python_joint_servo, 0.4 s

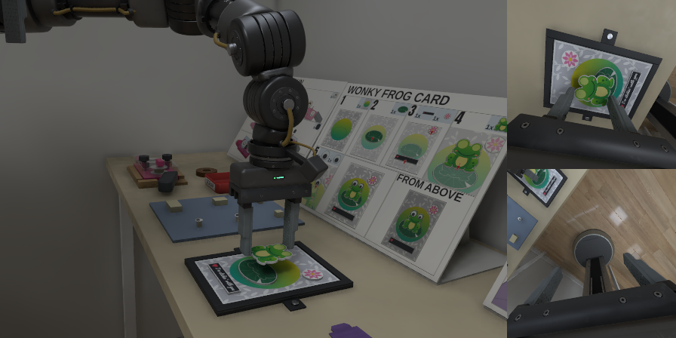R joints 131 10 -86 129 -69 38 -142, 314 -47 328, 0 0 -100, 0 -100 0, 110. L joints 94 9 -114 68 -69 12 94, 608 129 46, 0 0 -100, -84 -55 0, 59. Torso joints 708. Base. Camera 671 -461 306, -14 96 -24, 99 16 4
right.servo_j([2.293, 0.169, -1.495, 2.256, -1.206, 0.657, -2.470])
right.gripper.move(0.110)
left.servo_j([1.633, 0.150, -1.989, 1.191, -1.209, 0.207, 1.644])
left.gripper.move(0.059)
torso.move(0.708)
base.move(0.000, 0.000, 0.000)

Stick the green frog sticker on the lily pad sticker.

left.servo_j([1.610, 0.146, -1.995, 1.173, -1.195, 0.197, 1.634])
left.gripper.move(0.053)
